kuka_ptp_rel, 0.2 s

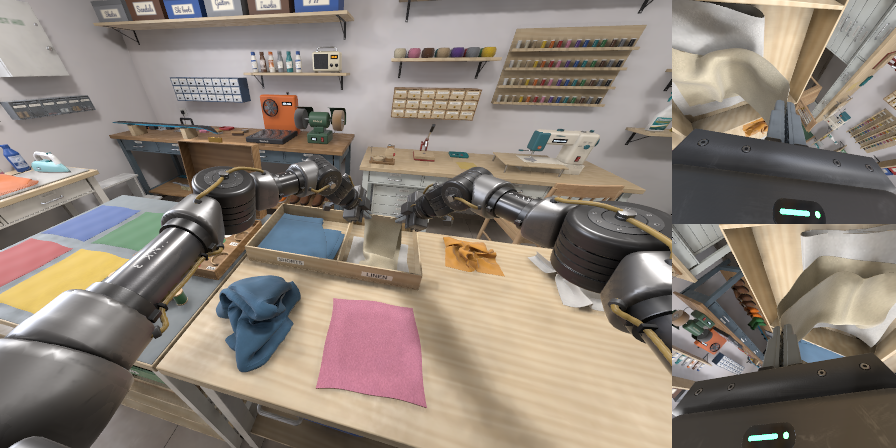R joints 96 8 -104 50 -39 6 40, 807 -45 1027, 55 42 -72, -79 -1 -61, 2. L joints 95 11 -103 51 -39 6 39, 809 64 1027, 55 -42 -72, 79 0 61, 2. Torso joints 737. Base. Camera 136 20 1450, 80 19 -57, 23 -97 0

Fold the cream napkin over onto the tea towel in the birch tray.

R: PTP_REL {A1 1.09, A2 -0.30, A3 0.27, A4 -0.74, A5 -1.03, A6 0.90, A7 -0.02}
R: GRIP(0.3)
L: PTP_REL {A1 1.07, A2 -0.28, A3 0.26, A4 -0.64, A5 -1.01, A6 0.81, A7 0.03}
L: GRIP(0.0)
